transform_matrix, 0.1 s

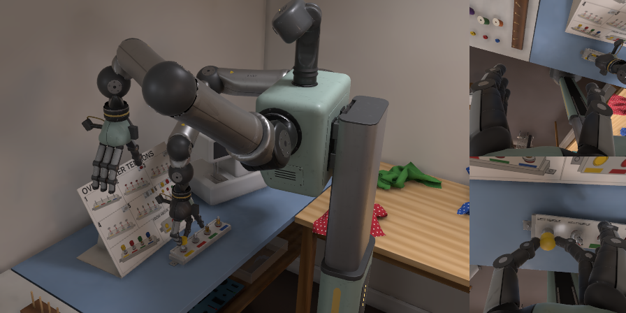R 397 69 73, 0 0 -100, -1 -100 0, 21, tips 0 -21 145, 23 85 142, 0 18 146, -23 89 140. L 409 341 428, 0 0 -100, 0 -100 0, 126, tips 0 76 145, 23 -74 147, 0 -74 147, -23 -74 147. Base. Camera -324 1325 1047, 36 -83 -43, -91 -41 2
right matrix: 1.000 -0.008 0.002 0.397 -0.008 -1.000 0.004 0.069 0.002 -0.004 -1.000 0.073; gripper: 0.021; thumb: 0.000 -0.021 0.145; index: 0.023 0.085 0.142; middle: 0.000 0.018 0.146; ring: -0.023 0.089 0.140
left matrix: 1.000 0.001 -0.002 0.409 0.001 -1.000 -0.001 0.341 -0.002 0.001 -1.000 0.428; gripper: 0.126; thumb: 0.000 0.076 0.145; index: 0.023 -0.074 0.147; middle: 0.000 -0.074 0.147; ring: -0.023 -0.074 0.147
base: 0.000 0.000 0.000

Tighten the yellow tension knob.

right matrix: 0.872 -0.489 0.003 0.397 -0.489 -0.872 0.005 0.068 0.000 -0.006 -1.000 0.074; gripper: 0.006; thumb: 0.000 -0.008 0.141; index: 0.023 0.080 0.145; middle: 0.000 0.000 0.139; ring: -0.023 0.084 0.142
left matrix: 1.000 0.001 -0.002 0.409 0.001 -1.000 -0.001 0.341 -0.002 0.001 -1.000 0.429
